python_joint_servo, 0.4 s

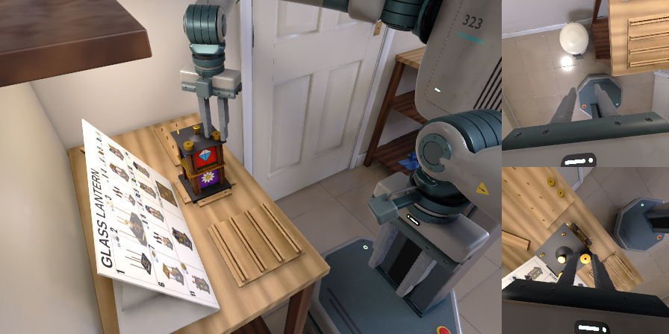R joints 96 61 -100 118 90 -84 -166, 520 -336 193, 0 0 -100, -69 73 0, 32. L joints 88 38 -94 138 85 -88 103, 407 140 178, 0 0 -100, 6 -100 0, 46. Torso joints 755. Base. Camera 719 265 630, -33 -67 -66, -90 45 -1
right.servo_j([1.667, 1.064, -1.741, 2.062, 1.569, -1.472, -2.906])
right.gripper.move(0.032)
left.servo_j([1.537, 0.662, -1.642, 2.401, 1.483, -1.532, 1.806])
left.gripper.move(0.046)
torso.move(0.755)
base.move(0.000, 0.000, 0.000)

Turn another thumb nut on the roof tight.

right.servo_j([1.678, 1.064, -1.755, 2.064, 1.572, -1.465, -2.292])
right.gripper.move(0.014)
left.servo_j([1.536, 0.662, -1.643, 2.401, 1.482, -1.532, 1.806])
